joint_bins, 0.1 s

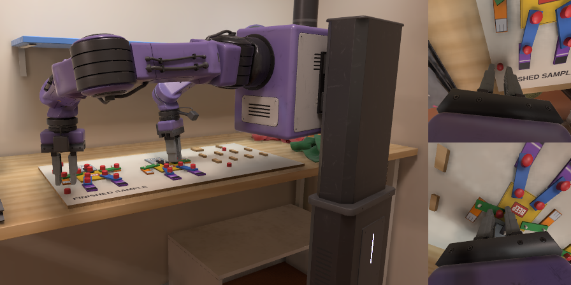R joints 109 -17 50 70 -26 -75 57, 441 109 34, -11 -6 -99, -50 87 0, 25. L joints 100 97 68 111 56 95 -44, 388 484 46, 0 0 -100, -50 -87 0, 24. Torso joints 718. Base. Camera -518 834 321, 72 -67 -19, -68 -73 1

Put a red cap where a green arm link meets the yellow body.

128 128 128 128 128 128 128 80 127 127 126 127 129 124 130 65 128 128 128 128
